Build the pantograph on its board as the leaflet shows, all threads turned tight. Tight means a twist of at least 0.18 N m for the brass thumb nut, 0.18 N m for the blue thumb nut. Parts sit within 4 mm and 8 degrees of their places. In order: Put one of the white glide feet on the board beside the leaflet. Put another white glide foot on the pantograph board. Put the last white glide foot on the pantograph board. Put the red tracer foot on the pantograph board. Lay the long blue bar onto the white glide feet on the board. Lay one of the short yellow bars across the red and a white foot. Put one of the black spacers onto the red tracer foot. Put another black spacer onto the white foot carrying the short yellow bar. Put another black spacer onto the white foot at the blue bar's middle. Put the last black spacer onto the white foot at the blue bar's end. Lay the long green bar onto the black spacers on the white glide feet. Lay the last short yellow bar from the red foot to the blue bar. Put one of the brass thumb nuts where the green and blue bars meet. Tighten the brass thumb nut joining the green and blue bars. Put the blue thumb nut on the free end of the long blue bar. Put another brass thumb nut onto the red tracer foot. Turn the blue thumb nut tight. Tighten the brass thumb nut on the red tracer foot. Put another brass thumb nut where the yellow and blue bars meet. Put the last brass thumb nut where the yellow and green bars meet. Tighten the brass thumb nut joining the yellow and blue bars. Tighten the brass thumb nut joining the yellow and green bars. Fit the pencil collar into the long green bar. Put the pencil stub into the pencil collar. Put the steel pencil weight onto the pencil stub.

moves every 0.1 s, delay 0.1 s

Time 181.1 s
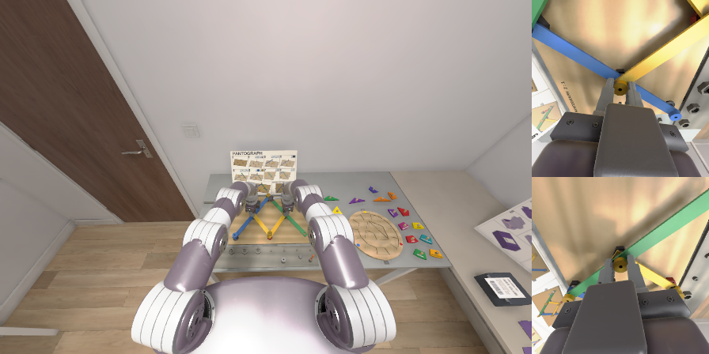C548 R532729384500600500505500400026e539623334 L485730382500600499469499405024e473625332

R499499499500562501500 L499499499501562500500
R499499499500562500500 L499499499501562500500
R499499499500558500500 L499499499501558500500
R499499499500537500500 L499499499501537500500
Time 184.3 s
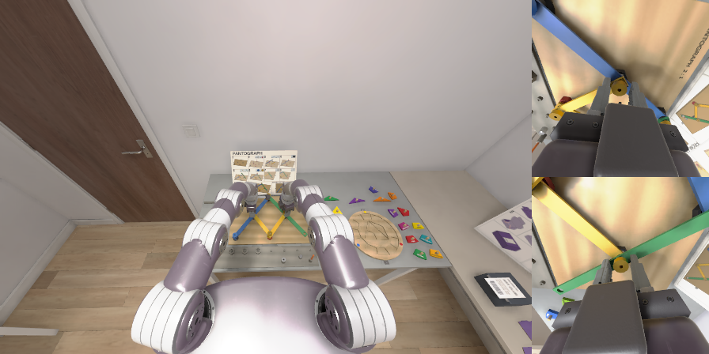C548 R532729384500600500456500590036e540623334 L485730383500600500491500600035e473626332

R500499499501438500500 L500499498500439499500
R500499499500443499500 L499499499500442500500
R500499499500463499500 L500499499500463500500
L500498499500485500500
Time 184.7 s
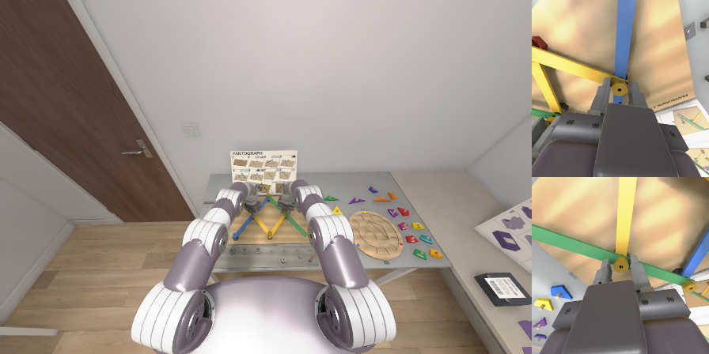C548 R532729384500600500403500525036e539623334 L485730382500600500418500558035e473626332

hold
hold
hold
hold
R499499498500524500485 L500499499501525500485
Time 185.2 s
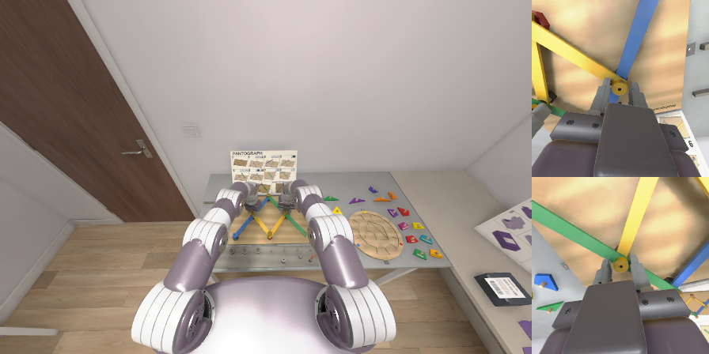C548 R532729384500600500401500512036e539623334 L485729383500600499411500546035e473626332

R499499498500549501500 L500499499501550500500
R500499499500561501500 L499499498500561500500
R500499499500562500492 L499499498500562501500
R500499499500562500500 L498499499500562501500
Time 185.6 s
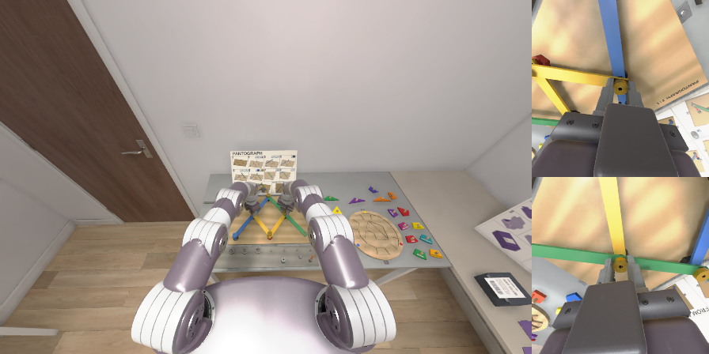C548 R532729384499600500422499562025e539623334 L485729383500600500449500586024e473625332

R500499499500562500500 L498499499500562501493
R500499499500562500500 L498499499500562501504
R500499499499562500500 L498499499500562501500
R500499498499562500500 L498499499500562501500
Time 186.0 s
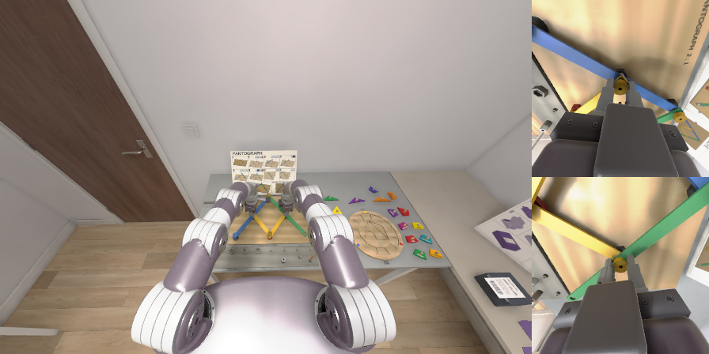C548 R532730384500600500499500600025e539623334 L485729383500600500535500594024e473625332

R500499498500561500500 L498499499500561501500
R500499498500561500500 L498499500500561501500
R500499498500562501500 L498499500501562501500
R499499498499562501500 L499499500501562501500
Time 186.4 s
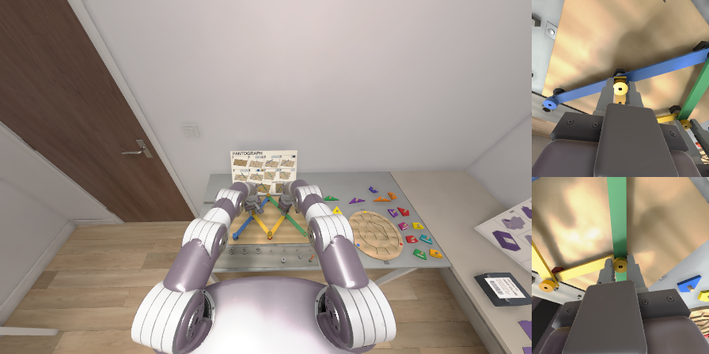C548 R532730384500600500577500564025e539623334 L485730382501600499595500533024e473626332

R499499499499562500500 L499499500501562501500
R499499499499562500500 L499499500501562501500
R500499498500562501500 L499499500501562501500
R500499498501562501500 L499499500501562501500
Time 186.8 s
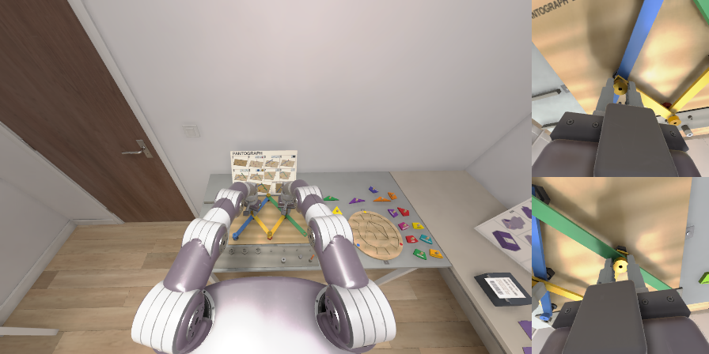C548 R532730384500600499598499481025e539624334 L485730382501600499585499447024e473626332

R500499498500562500500 L499499500501562501500
R499499499500561500500 L499499500501561501500
R499499499500562500500 L499499500501562501500
R499499499500562501500 L499499499501562501500
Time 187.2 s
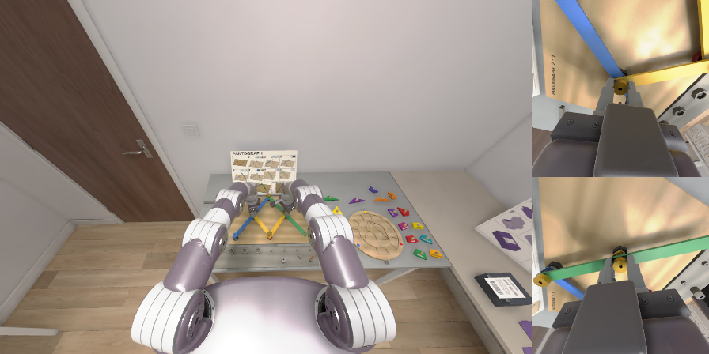C548 R532730384500600500548500412025e539623334 L485730382500600499513499401024e473626332

R500499499500562501500 L500499499501562500500
R500499499500562501500 L500499499501561500500
R500499498500561500500 L500499499501561500500
R499499498500561500500 L499499499501562501500
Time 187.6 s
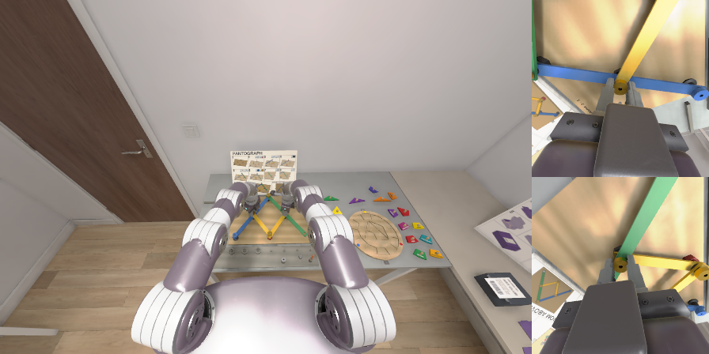C548 R532730384500600500461500408025e540623334 L485730382500600500431500427024e473626331

R499499499500558500500 L499499499500558501500
R499499499500537500500 L499499499500537500500
R500499499500515500500 L499499499500515500500
hold
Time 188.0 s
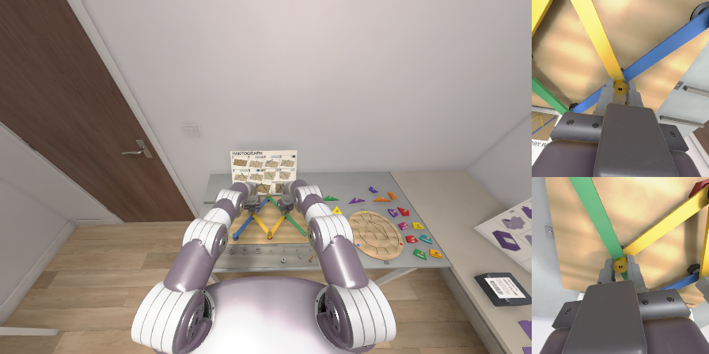C548 R532730384500600500409500458025e539623334 L485730383500600500400500494024e473626331

hold
R500499499500475500510 L499499498501475500511
R499499499500451500500 L499499498501450500500
R499499498500439500500 L499499499500439500500
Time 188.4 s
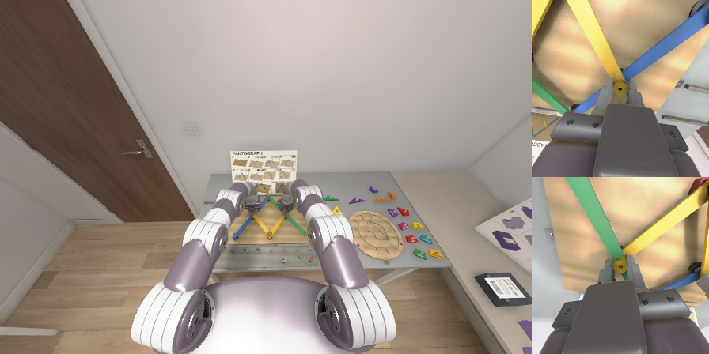C548 R532730384500600500413500450027e539623334 L485730383500600500401500485035e473626331

R500498498501438500500 L500499499500439500500
R500498499501438500500 L500499499500438500500
R500498499500438499500 L500499498500438499500
R500499499500438499500 L500499498500438499500
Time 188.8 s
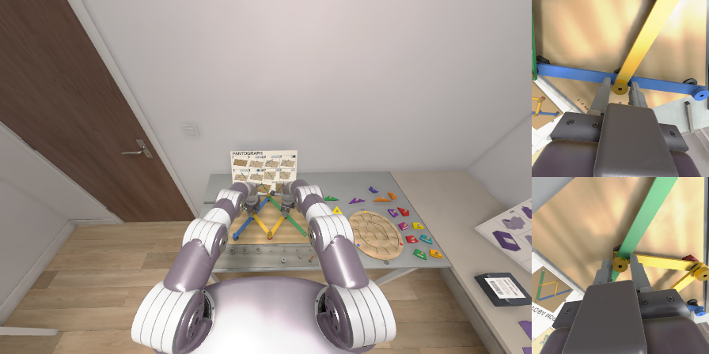C548 R532730384500600500483500401035e540623334 L485730383500600500449500414035e473626331

R500499499500438500500 L500499499500438500500
R500499498500439500500 L500499499500438500500
R500499498500439500500 L500498499500439500500
R500499499500438500500 L500498498500438500500
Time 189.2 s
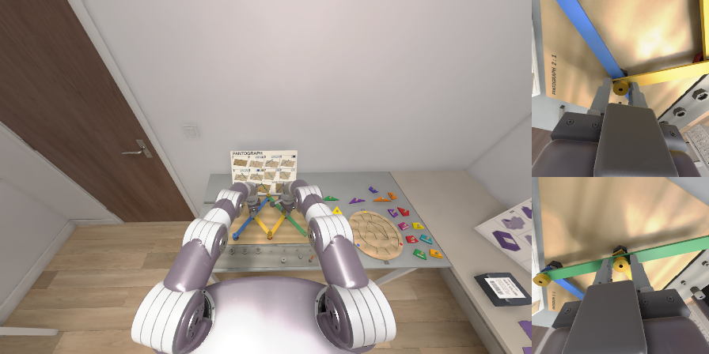C548 R532730384500600500566500425035e539623334 L485730383500600500534500406035e473626331

R500499499501438500500 L500499498500438500500
R500499499501438500500 L499499498500439499500
R500499498500438499500 L499499499501438499500
R500498499500438499500 L500499499500438500500
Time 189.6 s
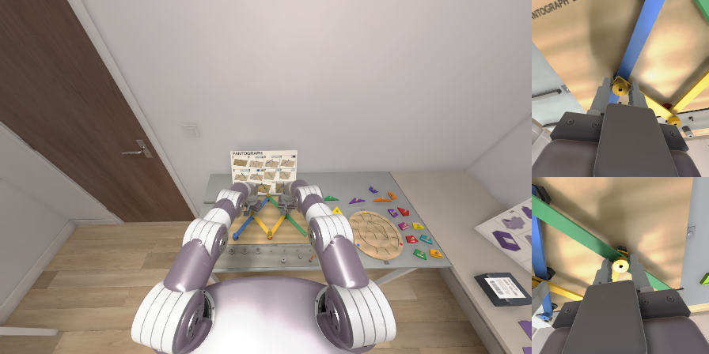C548 R532730384499600500600501503035e539623334 L485730382500600500594500467035e473626331

R500498499500438500500 L500499499500438500500
R500499499500439500500 L500499499500439499500
R500499498501439500500 L500498498500438499500
R500499498501438500500 L500499498500438499500
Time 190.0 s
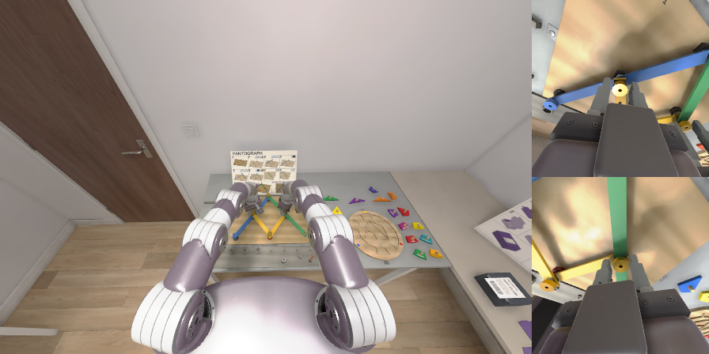C548 R532730384500600499561501579035e540624334 L485730383500600500585500552035e473626331

R500498499501438499500 L499498499500438500500
R500499499500438499500 L499499499500439500500
R500499499500439500500 L500499499501439500500
R500499499500438500500 L500499498501438500500
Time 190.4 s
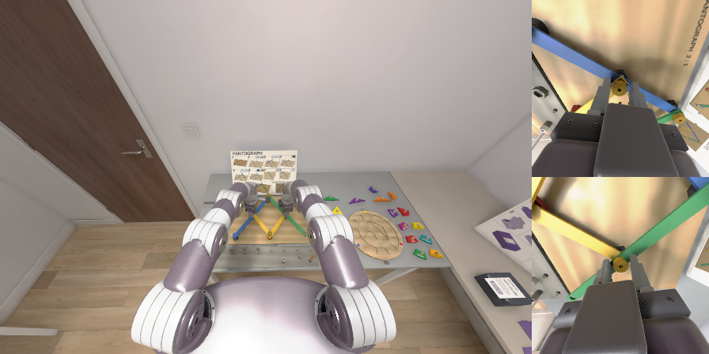C548 R532730384500600500477500597035e539623334 L485730383500600500513500599035e473626331

R500499499501438500500 L500498498500438500500
R500499498501438500500 L500499498500438499500
R500499498501443500500 L500499499500442499500
R500498499500463500500 L500499499500463500500
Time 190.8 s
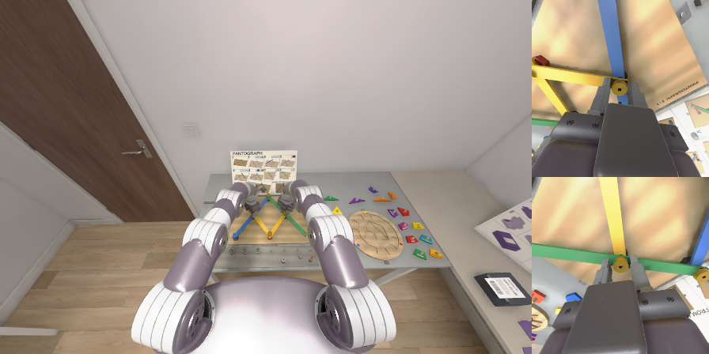C548 R532730384500600500410500543035e539623334 L485730382500600500431500573035e473626331

R499498499500485500500
R500499499 L500499499501498500500
hold
L499499498500500500500
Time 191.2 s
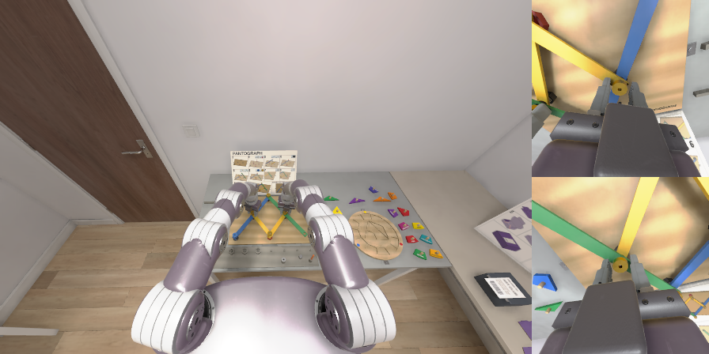C548 R532730384500600500401500511035e539623334 L485730383500600500412500547035e473626331

L499499498
hold
R499499499500504500485 L500499499500504500485
R500499499500525500500 L500499498500525500500
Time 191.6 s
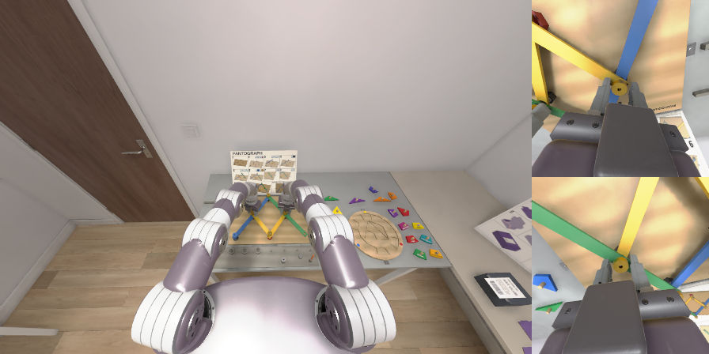C548 R532730384500600500401500512035e540623334 L485730383500600500411500546035e473626331

R500499499500547500500 L499499499500547500500
R500499499500559500500 L499499499500559500500
R499499498500562500500 L499499499501562500500
R499499498500562500493 L499499499501562501500
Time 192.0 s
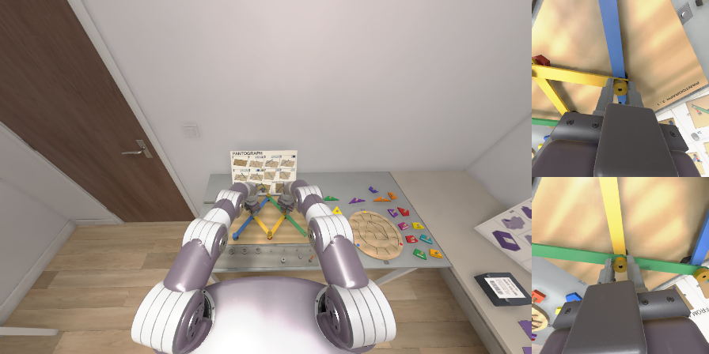C548 R532730384500600500422500562024e539624334 L485730383500600499449501586024e473627331

R500499498499562500504 L499499499501562501493
R500499499499562501500 L499499499500562501504
R500499498500562501500 L499499499500562500500
R500499498500561500500 L499499499500562500500
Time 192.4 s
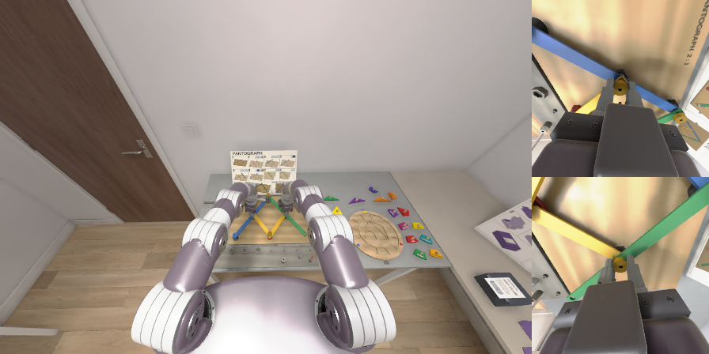C548 R532730384500600500499500600024e539624334 L485730382500600500535500594024e473626331

R499499498499561500500 L499499499500562501500
R499499498499562501500 L499499499501562501500
R500499498500562501500 L499499499501562501500
R500499498500562501500 L499499499500561501500
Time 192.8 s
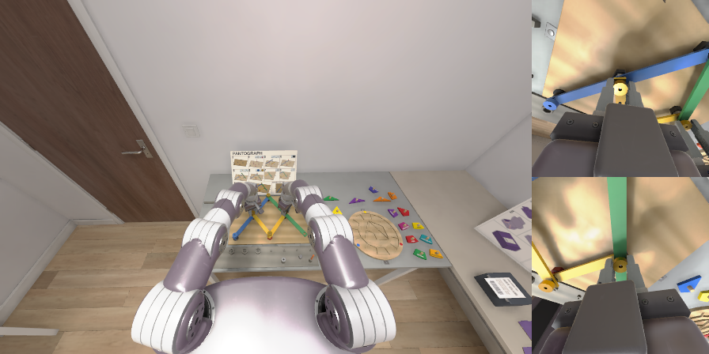C548 R532730384500600500576500564024e539623334 L485730382500600500595500532024e473626331

R499499498499562501500 L499499499500562501500
R499499499499562500500 L499499499500562501500
R499499499500562500500 L499499499501562501500
R499499498500562501500 L499499499501561501500
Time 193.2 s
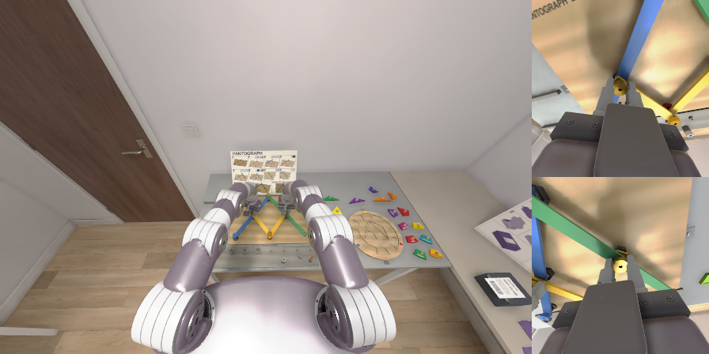C548 R532730384500600500598500481024e539624334 L485730382500600499585499447024e473626331

R500499498500562501500 L499499499501562501500
R500499499500562501500 L499499499500562501500
R500499499500562500500 L499499499500562501500
R499499499500562500500 L499499499501561500500
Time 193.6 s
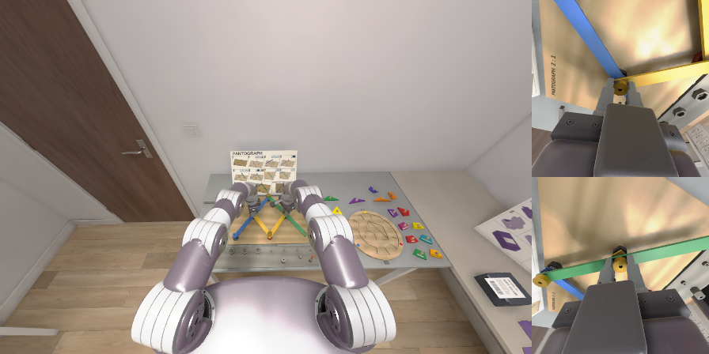C548 R532730384500600500547500412024e539624334 L485730382500600499513499401024e473626331

R499499499500562500500 L499499499501562500500
R499499499500562500500 L499499499501562501500
R500499499500561500500 L499499499501562501500
R500499498500561500500 L499499499500562501500
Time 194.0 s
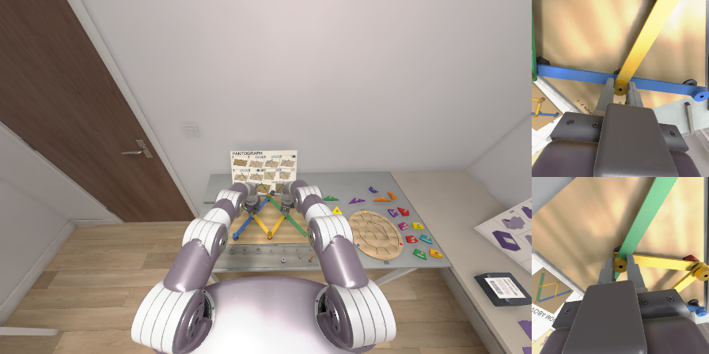C548 R532730384500600500462500408024e539624334 L485730382500600500431500427024e473626331

R500499498500558500500 L499499499500557500500
R500499498500537500500 L499499499501537500500
R500499498500515500500 L499499499501515500500
hold
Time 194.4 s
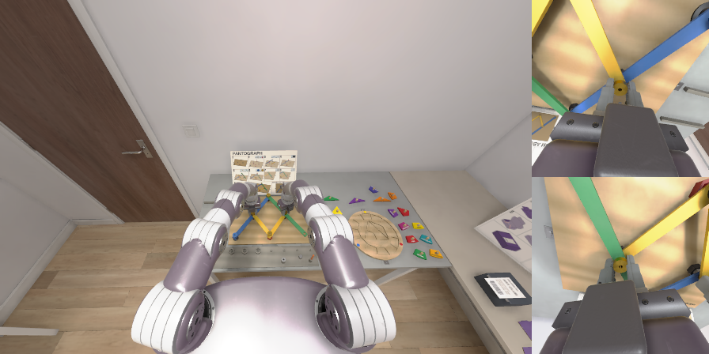C548 R532730384500600500409500458024e539624334 L485730382500600500400500494024e473626331

hold
R499499499500476500511 L499499499500476500511
R499499499500452500500 L499499499500452500500
R500498499500441499500 L499499499500441500500
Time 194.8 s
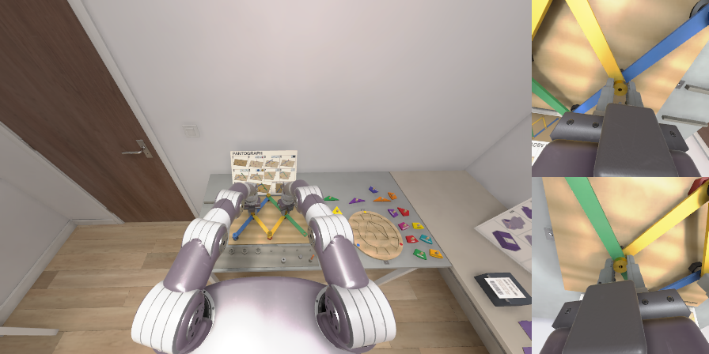C548 R532730384500600500413500450033e539624334 L485730382500600500401500485034e473627331

R500498499501440499500 L500498499500440500500
R500498499501440500500 L500498499500440500500
R500499498500441500500 L500498499500440500500
R500499499500441500500 L500499498500441500500
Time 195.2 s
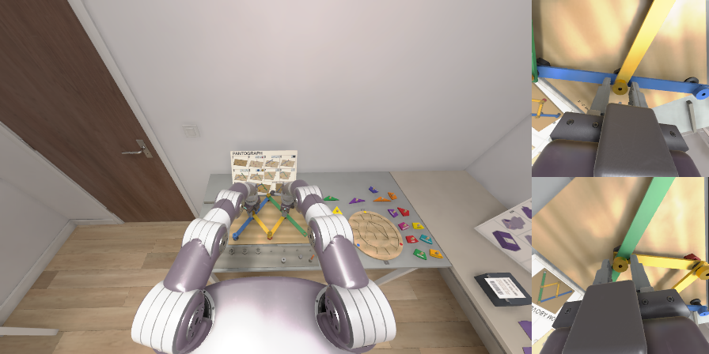C548 R532730384500600500481500402035e539623334 L485730383500600500446500416035e473627331

R500499499500440500500 L500499498500440500500
R500499499500440500500 L500499499500440500500
R500499498500440500500 L500499499500440500500
R500499498500441500500 L500499498500441500500
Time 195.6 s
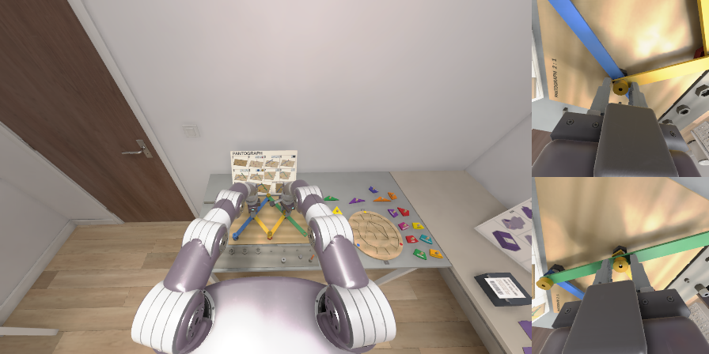C548 R532730384500600500561500421035e540624334 L485730383500600500529500404035e473627331

R500498499501441499500 L500498498501441499500
R500498499501440499500 L499498499501440499500
R500499499500440500500 L499499499500440499500
R500499499500440500500 L500500498500440500500
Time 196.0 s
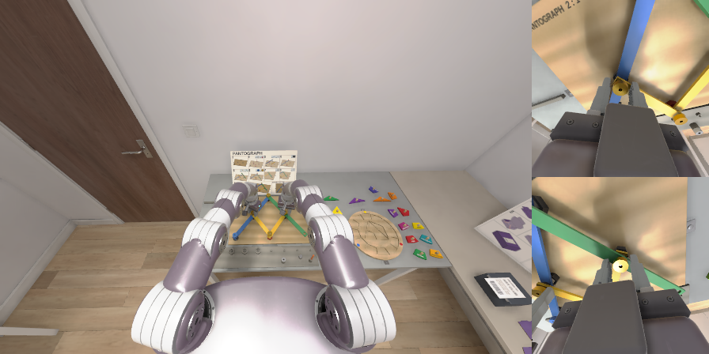C548 R532730384500600500600500494035e539623334 L485730383500600500591500459035e473626331

R500499499500440500500 L500499498500440500500
R500499498501440499500 L500499498500440499500
R500499498501441499500 L499499499500441499500
R499498499500441500500 L499499499500441499500
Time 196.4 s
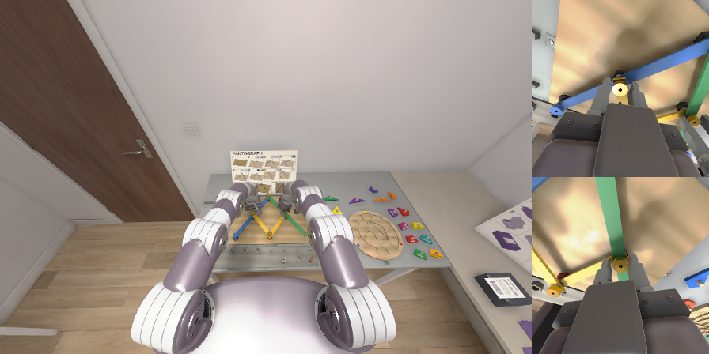C548 R532730384500600500569500572035e539624334 L485730382500600500591500542035e473626331

R499498499500440500500 L500498499500440500500
R500499499500440500500 L500498499500440500500
R501499498501444499500 L500499498500444500500
R500499499501464500500 L500499498501465500500
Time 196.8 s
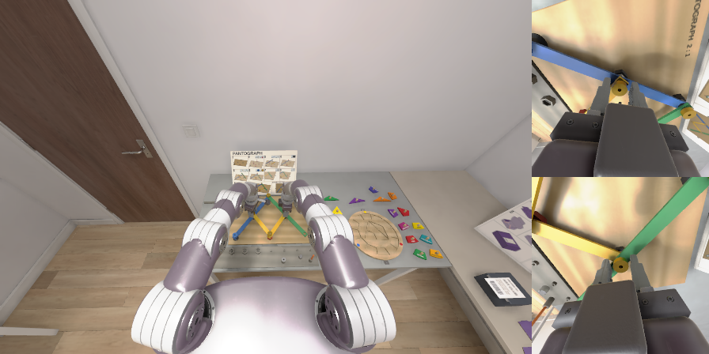C548 R532730384500600500491500600035e540624334 L485730383500600500527500596035e473627331

R499499499500486500500 L500499499501486500500
R500499499
hold
R500499499500504500465 L500499498500504500465
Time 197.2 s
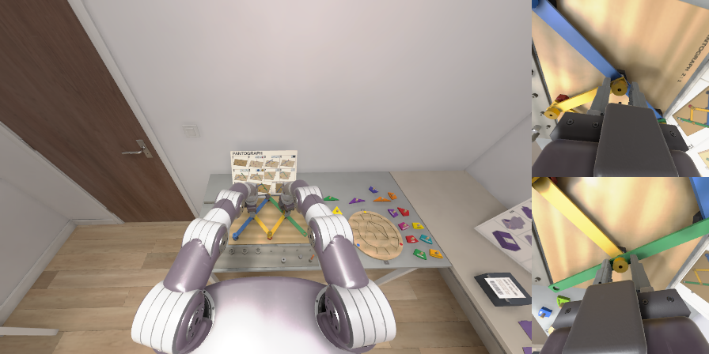C548 R532730384500600500460500592035e539624334 L485730383500600500496500600035e473627331

R500499498500523500500 L500499498500523500500
R500499498500544500500 L500499498500544500500
R500498499500555500500 L499499499500555500500
R500498498500557500500 L499499499500557500500
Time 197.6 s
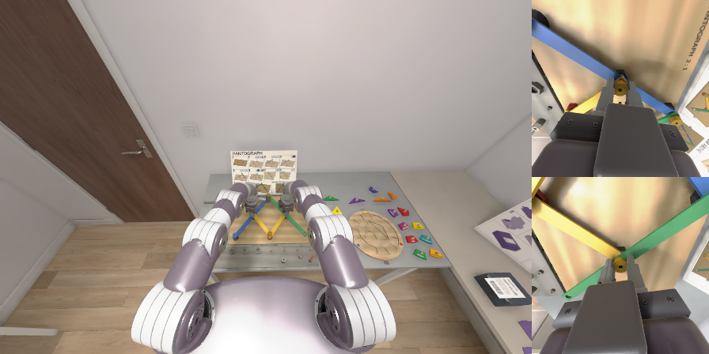C548 R532730384500600500491500600024e539624334 L485730382500600500527500596024e473626331

R500498498500557500500 L499499499500558501500
R500498498500557500500 L499499499500557501500
R500499498499557501500 L499499499500557501500
R500499498499558501500 L499499499500557501500
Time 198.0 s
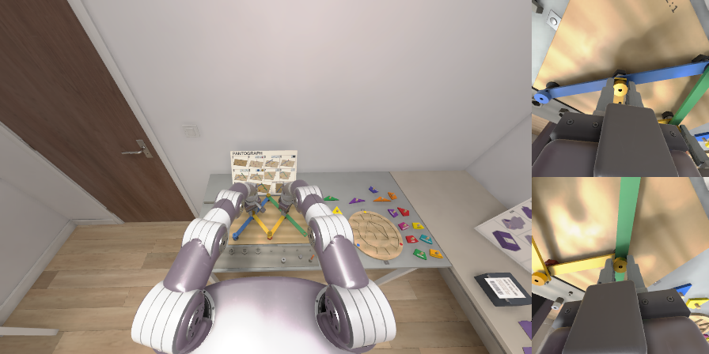C548 R532730384500600501566500575024e539623334 L485730382500600500589500546024e473627331

R500498498499558500500 L499499498500557501500
R500498498500557500500 L499498498501557501500
R500498498500557501500 L499498499501558501500
R499498498500557501500 L499499499500558501500
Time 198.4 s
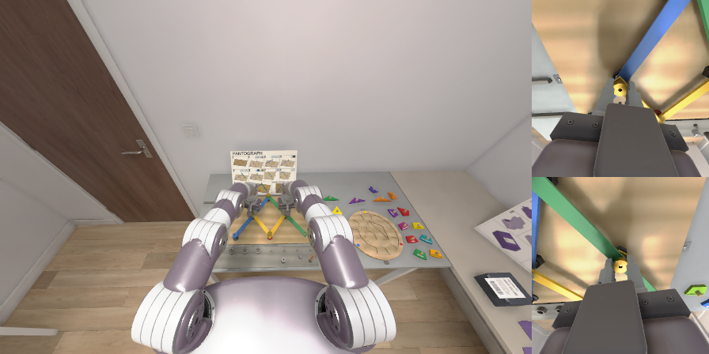C548 R532730384500600500600500503024e539624334 L485730382501600500594499467024e473626331

R499499498500557501500 L498499499500557501500
R499499498500557501500 L498499499501557501500
R499498498500558501500 L498499499501557501500
R499498498500558501500 L498499499501557501500
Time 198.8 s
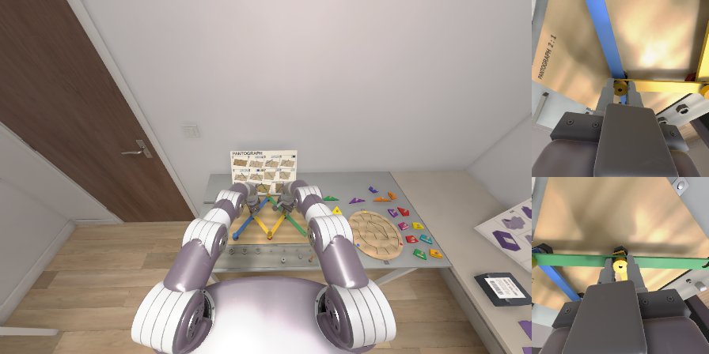C548 R532730384500600500571500429024e539624334 L485730382501600499540499408024e473627331

R499499498500558501500 L498499499501557501500
R499499498500554500500 L498499499501554500500
R500499498500536500500 L498499499501535500500
L498499499500515500500
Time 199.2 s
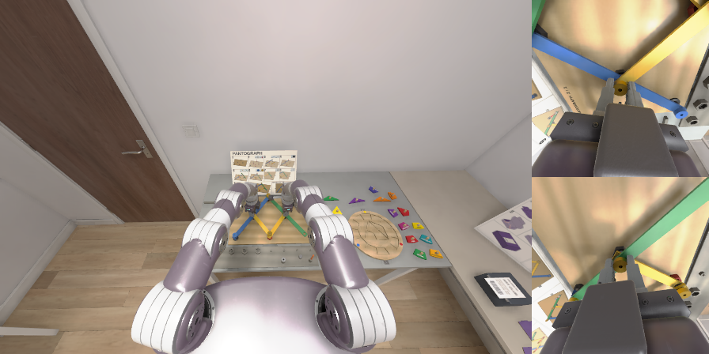C548 R532730384500600500499500400024e539624334 L485730382500600500463500407024e473627331

hold
R499499498500502500500
R499499498500502500512 L498499499501501501513
hold
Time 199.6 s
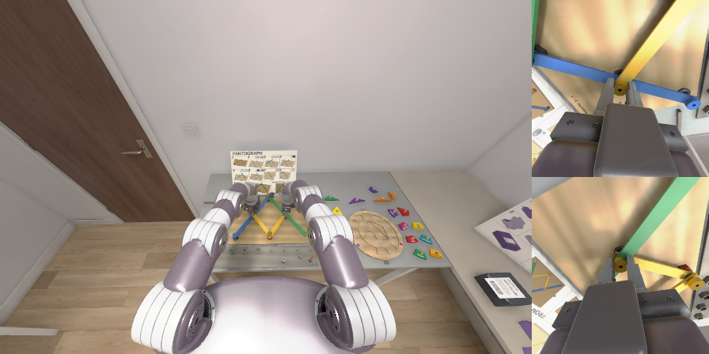C548 R532730384500600500487500401025e539624334 L485730382501600499452500412024e473627331

hold
R500498500
L500498499
hold
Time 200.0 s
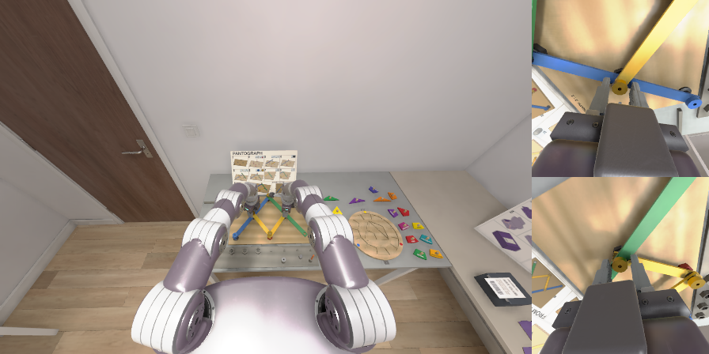C548 R532730384500600500486500401037e539624334 L485730382500600500451500413037e473627331

hold
hold
R500489498 L500489498
R499480495500497500493 L500480498500497500500
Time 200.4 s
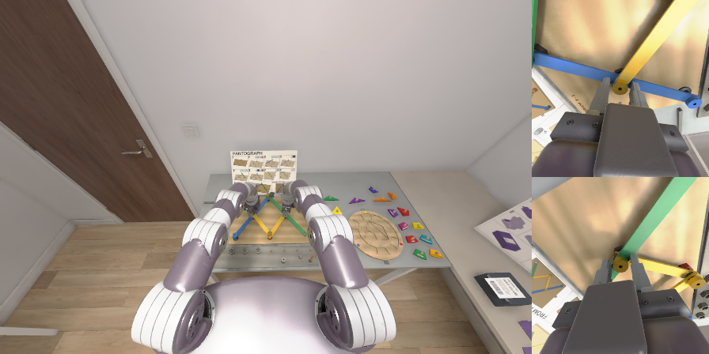C548 R532730384500600500485500401037e539624334 L485730382500600500451500413037e473626331

R498479481500485500500 L499478496500485500500
R497486464500472500500 L497483492500471500500
R496493454500464500500 L496485490500464499500
R495498451500463499500 L496487489500462499500
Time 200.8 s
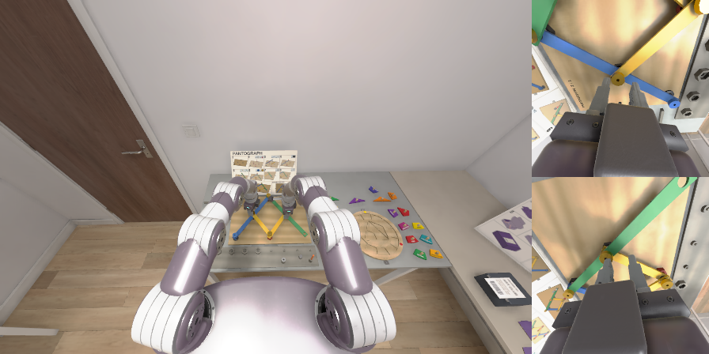C548 R531723374500600501512501401030e538611333 L484722381500600501477500403037e473617332

R495501450499463499500 L496488490499462500500
R495502451499463500500 L496487490499462500500
R496503451499462500500 L496487490500462500500
R495503450500462500500 L496487489500462500500
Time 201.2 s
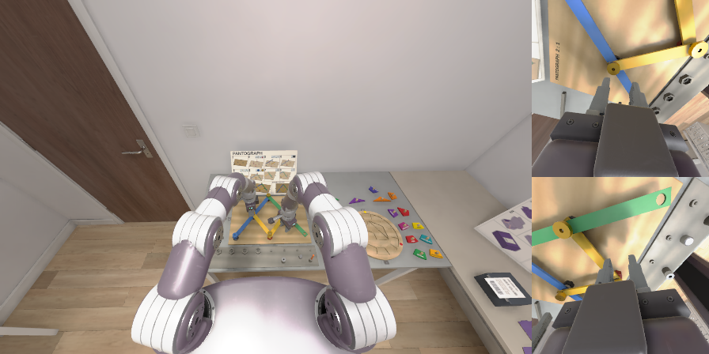C548 R529724355500600500561501421030e536602329 L483717377500600500531500405037e473609331

R495504450500463500500 L496488489500463500500
R495505451499463499500 L496489489499464499500
R496507452499463499500 L497491491500470499500
R496508453500464500500e486505494 L497493493500478500500e499495498
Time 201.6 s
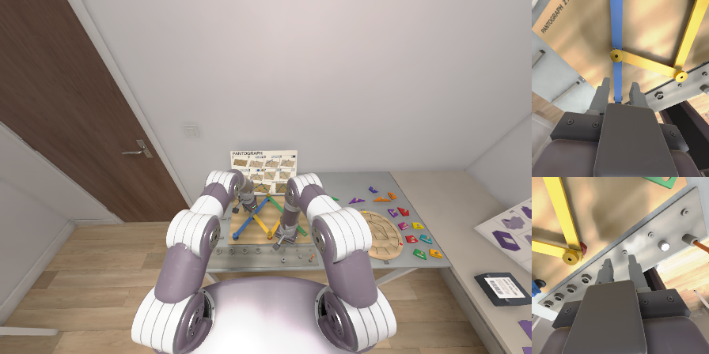C548 R527726335500600500593500464030e531599325 L481713373500600500574500433037e472601330

R497507461500471500500 L499496496500488500500
R498505471500479500500 L500498498
R499503485500488500500
hold
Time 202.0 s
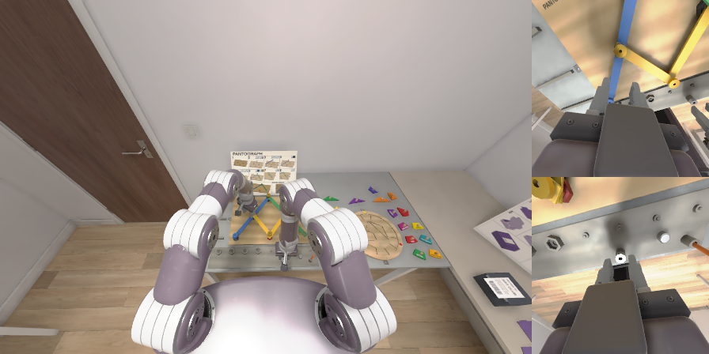C548 R526729320500600500600500501030e526601322 L481712372500600500584500445037e471600329

R500499499
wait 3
R500500500
hold
hold
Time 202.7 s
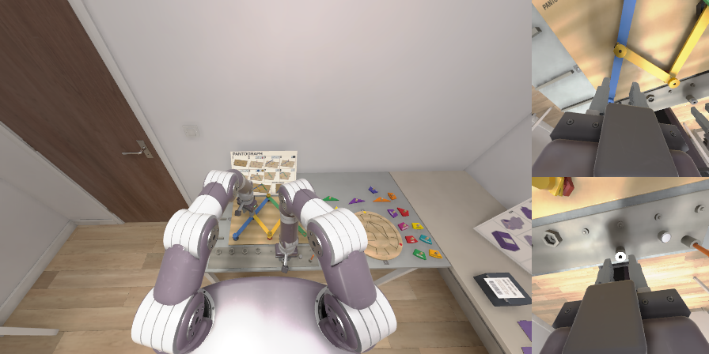C548 R526729320500600500600500503030e526602321 L481712372500600500583500445037e471600329

hold
R500513499e500500499 Le501499504
R500524499e499525504
R501521498
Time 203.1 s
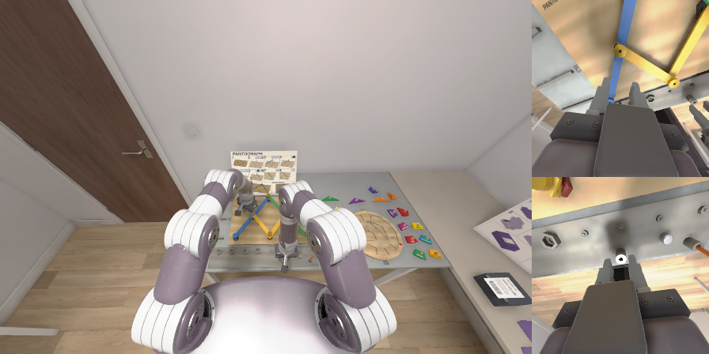C548 R526733320500600500600500503030e526604322 L481712372500600500583500445037e472600330

R500509499
L500498499
hold
hold
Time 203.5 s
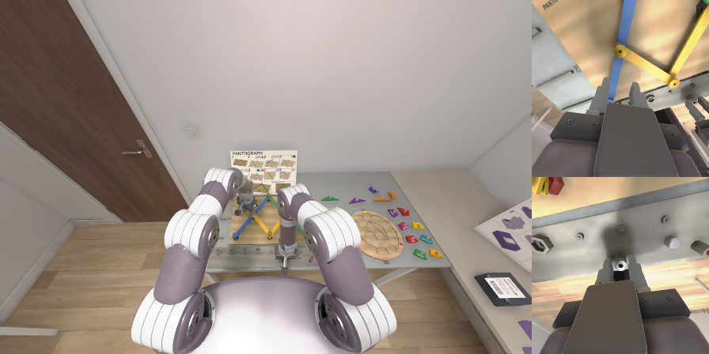C548 R526736320500600500600500503030e525609322 L481711372500600500583500445037e472598330

R500499499500500500470
hold
hold
hold
hold
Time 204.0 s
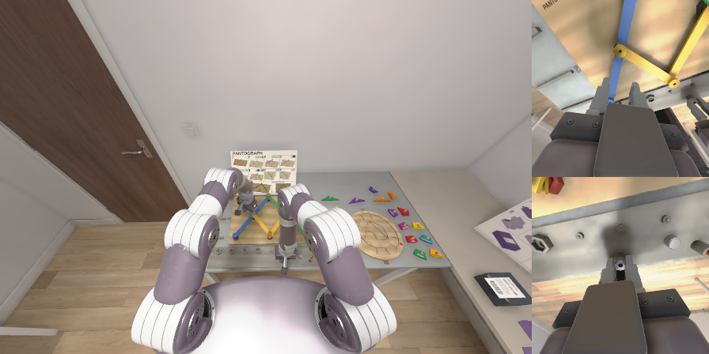C548 R526736320500600500600500503020e525608322 L481711372500600500583500445037e472599330

hold
R501485499
R503472502
R512470513
R524477524
